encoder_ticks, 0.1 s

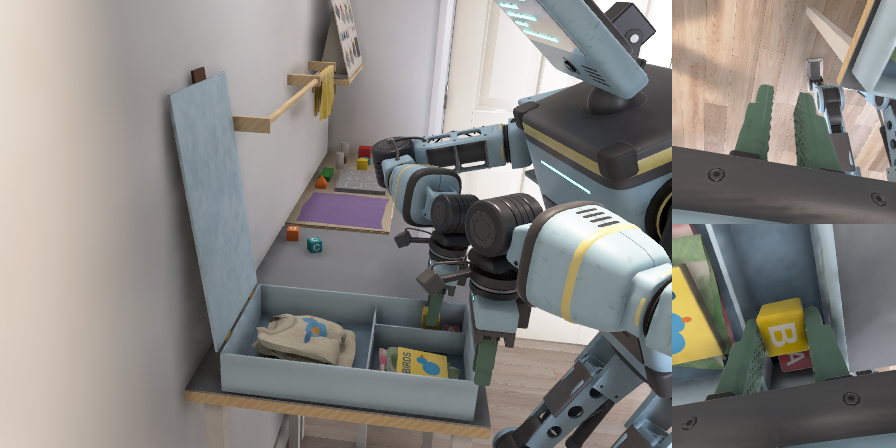R joints 100 23 -93 126 -112 94 119, 344 -53 69, 11 -3 -99, -26 -97 0, 31. L joints 120 65 -91 131 -86 91 -129, 375 270 179, 0 0 -100, -27 -96 0, 18. Torso joints 427. Base. Camera 663 890 648, -13 -92 -38, -99 12 4
3183,2306,989,3483,776,3118,3397,31,3415,2783,1011,3543,1074,3088,582,18,427,0,0,2048

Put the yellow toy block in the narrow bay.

3178,2306,984,3481,767,3114,3395,22,3415,2783,1010,3543,1074,3088,582,18,427,0,0,2048
